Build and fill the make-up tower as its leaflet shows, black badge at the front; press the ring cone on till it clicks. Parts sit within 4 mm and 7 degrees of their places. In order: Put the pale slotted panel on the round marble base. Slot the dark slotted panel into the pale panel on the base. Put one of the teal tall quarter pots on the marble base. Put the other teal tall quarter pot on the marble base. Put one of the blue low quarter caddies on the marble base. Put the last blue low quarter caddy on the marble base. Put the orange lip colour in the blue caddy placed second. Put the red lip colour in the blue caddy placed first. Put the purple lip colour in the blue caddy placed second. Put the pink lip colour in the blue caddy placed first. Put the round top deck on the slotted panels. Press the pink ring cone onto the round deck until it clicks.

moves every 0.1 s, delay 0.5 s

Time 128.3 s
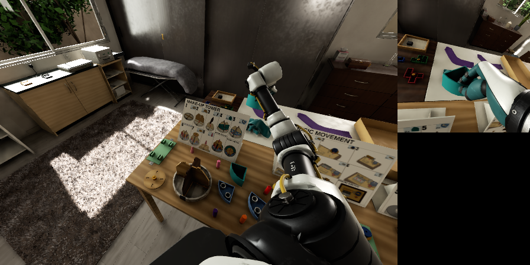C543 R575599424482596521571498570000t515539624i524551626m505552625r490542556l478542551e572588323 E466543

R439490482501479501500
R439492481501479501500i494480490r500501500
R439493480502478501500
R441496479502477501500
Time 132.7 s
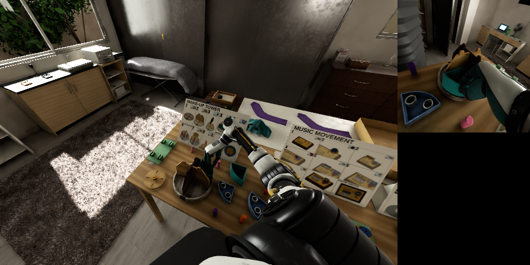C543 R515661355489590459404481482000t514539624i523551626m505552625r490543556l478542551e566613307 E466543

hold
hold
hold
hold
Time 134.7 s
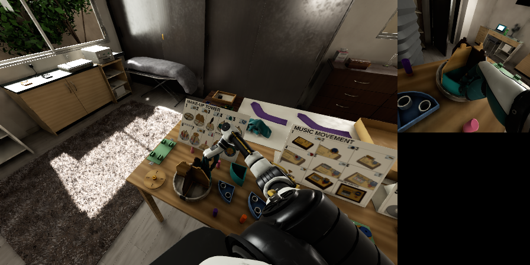C543 R514666355488590459403480483000t514539624i523551626m506552625r490543556l478542551e563615307 E466543

hold
hold
hold
hold
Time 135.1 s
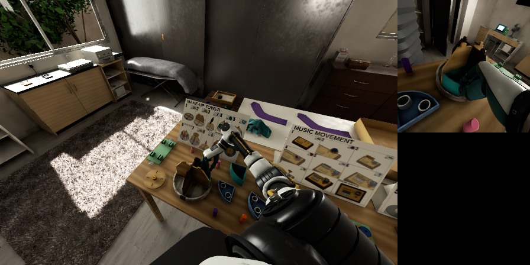C543 R514666355488590459404480483000t514539624i523551626m506552625r490543556l478542551e563615307 E466543

R499499499
Rt503525489i496485493m499487493
Rt501509497i499495498m499496498
Rt500499500i499501500m501501500
R500500498t500499499i497505501m503503500
Rt500496500i498505500m501505500
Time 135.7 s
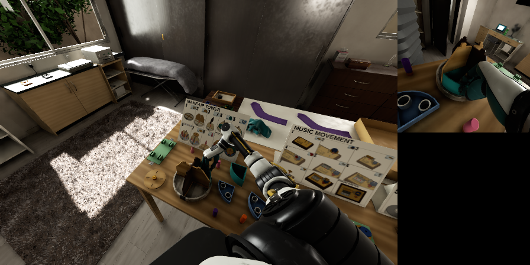C543 R514666355488590459404480483000t514539624i523551626m506552625r490543556l478542551e563615307 E466543

Rt500491500i500510499m501509499r500498504l500498504
Rt500493501i499511499m501509500r500499503l500499503
R499498499t501498500i500507499m501505500r500498507l501498506
Ri500502500r500500504l500500503
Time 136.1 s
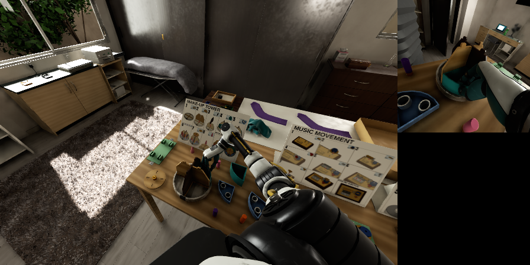C543 R514666355488590459403480483002t514537624i524553626m506554625r490543556l478542551e563615307 E466543

Rr500500504l500500503
Rt500501500r500500502l500500502
Rr500500502
hold
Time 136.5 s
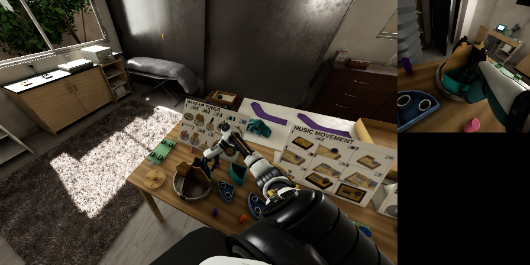C543 R514667355488590459404480483018t515530624i523563625m506563625r490541561l478540555e563615307 E466543

R500496499r500500502l501500501
R500486500500501500500r500499501
R500477501500502500500t500495500i500505500m500504500r500499501
R501476504500508500500l500499501
R503480507500515499500
R503487510500520499500
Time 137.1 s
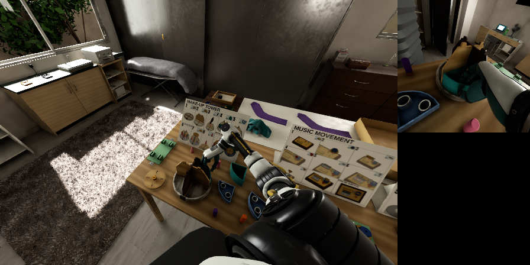C543 R513667355488590459404480483016t515531624i523562625m507563625r490541565l478540558e563615307 E466543

R503492512500523500500
R503494513500525500500
R503494513500527499500
R503494514500528499500
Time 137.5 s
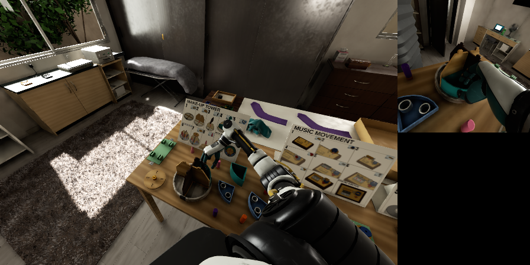C543 R514659356485590460402480491024t515527624i523567625m507566625r490540566l479539559e571611306 E466543

R503494514500529499500
R503494515500530499500
R503495515501529499500
R502495514501528499500
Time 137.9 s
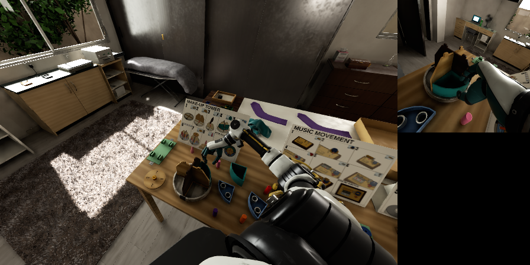C543 R515655363473591468406482529025t515527624i523567625m507567625r490540566l478539559e583603302 E466543

R501495512500526499500
R502495510500525499500
R503496508501525499500
R504496505501525499500
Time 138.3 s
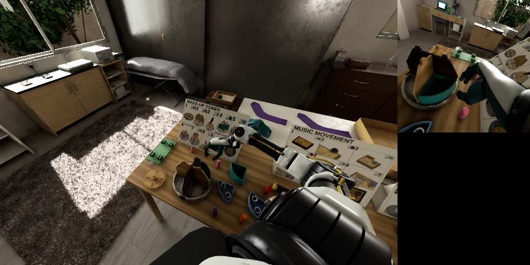C543 R516654370463591481426483565025t515527624i523567625m507567625r490540566l478539559e593595298 E466543

R506496502500526499500
R508497497500527499500
R511498493500529499500
R514498488499530499500
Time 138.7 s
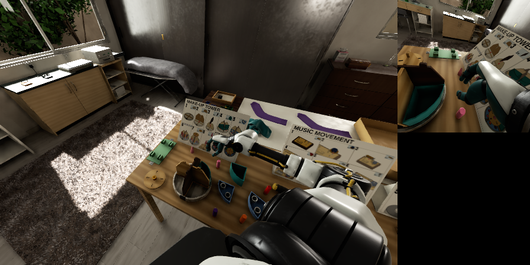C543 R518652375460591495454484587025t515527624i523567625m507567625r490540566l478539559e596597292 E466543

R516498483499530499500
R517499479499530499500
R518500477499530499500
R518500477499531500500
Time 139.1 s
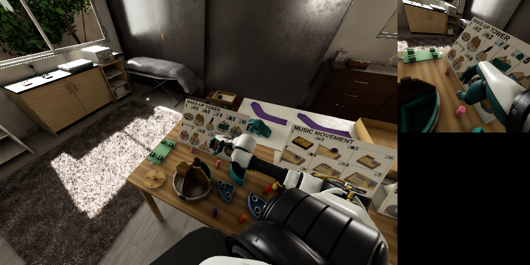C543 R521651375462592510490485598025t515527624i523567625m507567625r490540566l478539559e594604284 E466543

R518500477499530499500
R517500477499530499500
R517500477498530499500
R516500478498529499500
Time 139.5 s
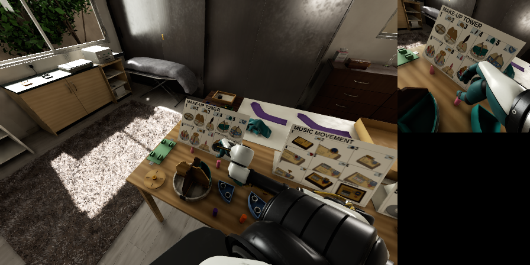C543 R528650369468592522526486595025t515527624i523567625m507567625r490540566l478539559e591612274 E466543

R515500480498527499500
R514501482498525499500
R512501484498522499500
R510501486498518499500
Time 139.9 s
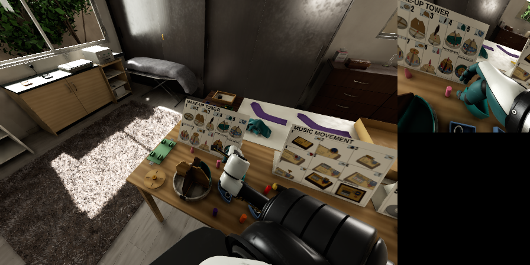C543 R537650359482592534568487572025t515527624i523567625m507567625r490540566l478539559e579624262 E466543

R507500489499514500500
R504500493499510500500
R501499497
hold
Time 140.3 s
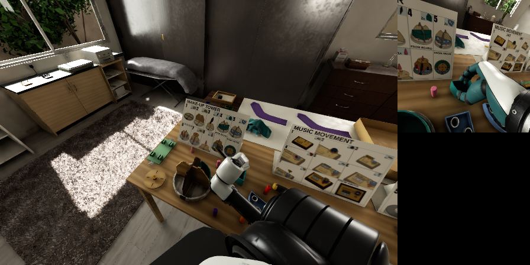C543 R544650351495593537589487544025t515527624i523567625m507567625r490540566l478539559e568630258 E466543

hold
hold
hold
hold
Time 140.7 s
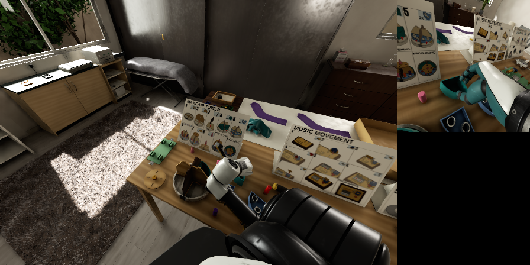C543 R547651348500593537594488531025t515527624i523567625m507567625r490540566l478539559e565631258 E466543

R498499500
R498499501
hold
R498499500
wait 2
R499507502
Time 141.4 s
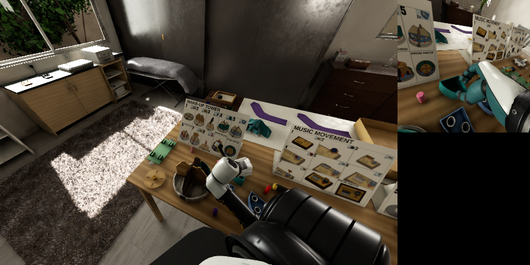C543 R547651348500593536594488531025t515527624i523567625m507567625r490540566l478539559e564632258 E466543

R499520506
R499528508
R499528508
R499525507
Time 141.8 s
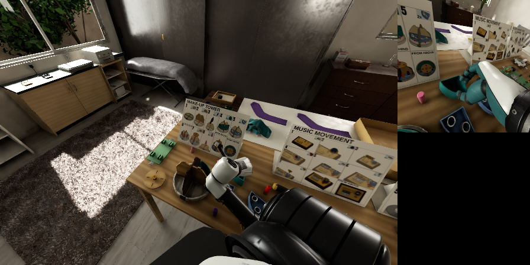C543 R546651348500593536594488531025t515527624i523567625m507567625r490540566l478539559e564632258 E466543

R498519504
R498515502
R499512500
R499510500
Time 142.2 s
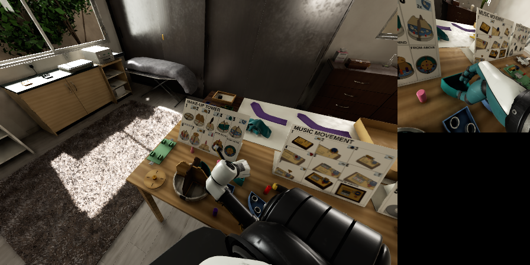C543 R547662351500593536594488531025t515527624i523567625m507567625r490540566l478539559e562632257 E466543

R499508500
R499505500
hold
R499500500
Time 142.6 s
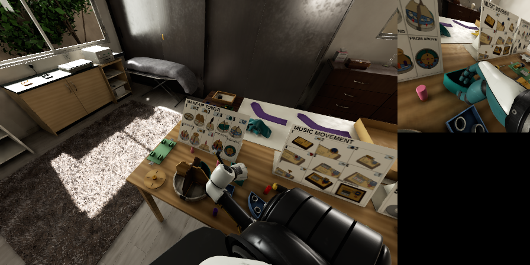C543 R547669352500593536594488531025t515527624i523567625m507567625r490540566l478539559e561633256 E466543

hold
hold
Rt500504500i500496500m500496500
hold
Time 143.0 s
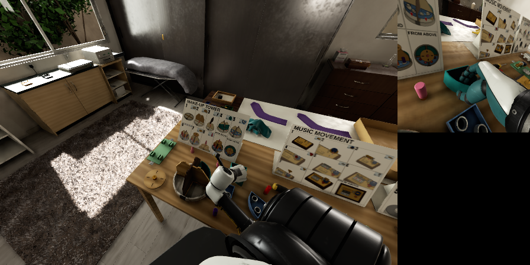C543 R547671352500593536594488531025t515527624i523567625m507567625r490540566l478539559e560633256 E466543

Rt500504500i500496500m500496500
Rt500503500i500496500m500496500
Rt500503500i500496500m500496500
Rt500503500i500496500m500496500
Rt500503500i500495500m500495500
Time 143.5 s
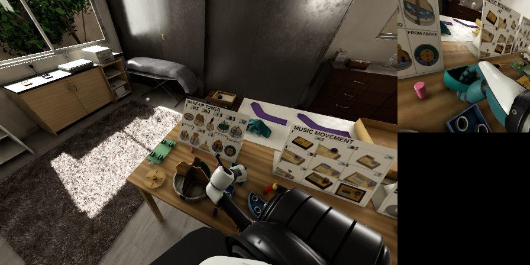C543 R547671352500593536594488531020t515529624i523565625m507564625r490540566l478539559e560633256 E466543

Rt500503500i500495500m500495500
Rt500503500i500495500m500495500
Rt500504500i500495500m500495500
Ri500495500m500495500
Rt500504500i500496500m500499500
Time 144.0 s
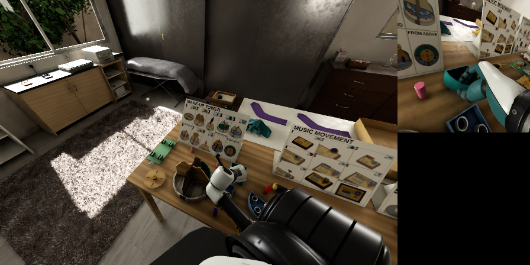C543 R547671352500593536594488531011t515533624i523560625m507559625r490540566l478539559e560633256 E466543

Rt501508497i499496498m499496498
Rt502521491i497491495m499491494r500500497l501501498
R499495500t504532483i496485491m498485490
R499489500t504533483i496484492m498484490r500500497l501500497
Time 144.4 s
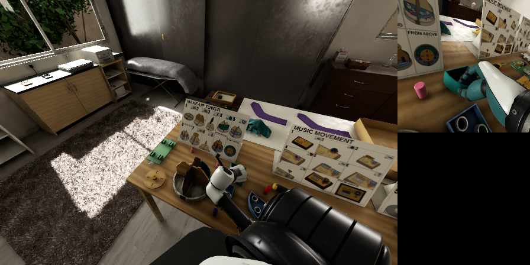C543 R547671352500593536594488531002t515536624i524554626m507554625r490540566l478539559e560633256 E466543

R499483500i496483492r500500497l500500498
R499479500l500500498
R498483500500500499500i493485493m497483490r500500497l500500498
R498491500i493488494r500500497l501501498
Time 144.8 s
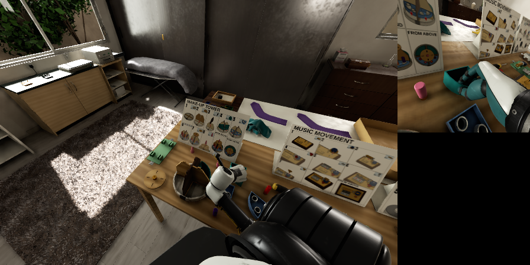C543 R547671352500593536594488531000t516539623i523553625m507552625r490540564l479540558e560633256 E466543

hold
Rt505533483m497482489r500501497l500501498
hold
R499491505
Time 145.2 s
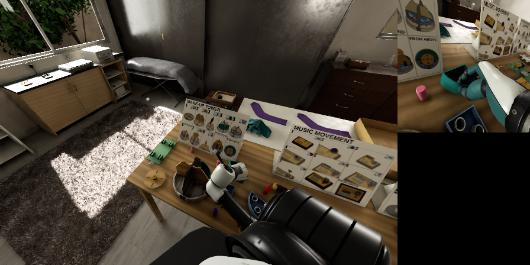C543 R547665352500593536594488531000t515539624i527549624m508553625r490540561l479540556e562633257 E466543

R498479512i492487493r500501499l500501498
R493466519500497500500
R485458522500494500500
R477454522500491500500t506533482r499501499
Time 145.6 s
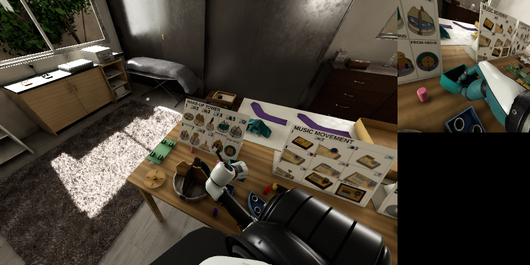C543 R546664352501593536594487531000t515539624i527549624m507553625r490541558l479541553e561633258 E466543

R471452522500490499500
R468453521500489499500
R467453522501489500500
R465456523501487500500
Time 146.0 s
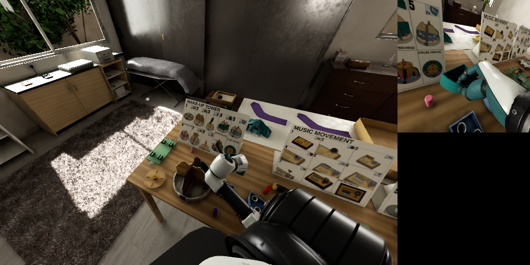C543 R544652359499593536593488535000t515539624i527549624m507553625r490542557l478542551e561632267 E466543

R462462525500486500500t506533483i492485493r500501499
R459472526500485500500
R458481526500484500500
R461489524501485500500
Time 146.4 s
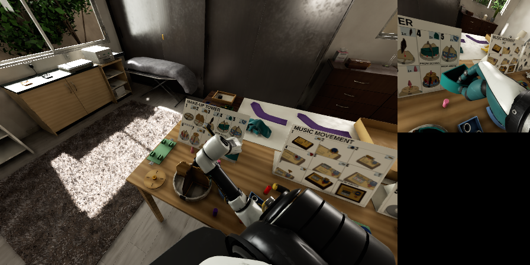C543 R532633368494593536586487549000t516539623i527550624m507553625r490542556l478542551e548633280 E466543

R465495520501487500500
R471498516501489500500
R477498513501491501500
R485498508500494501500
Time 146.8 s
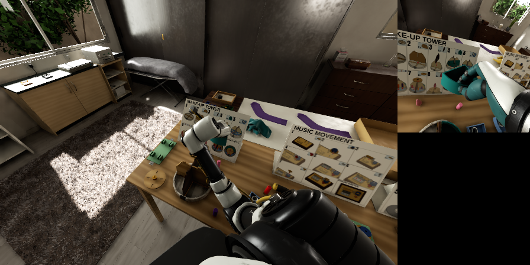C543 R515621379486593533574487566000t516539623i525551625m507553625r490543556l478542551e531631291 E466543

R493498503
hold
R499498498501500500500
hold
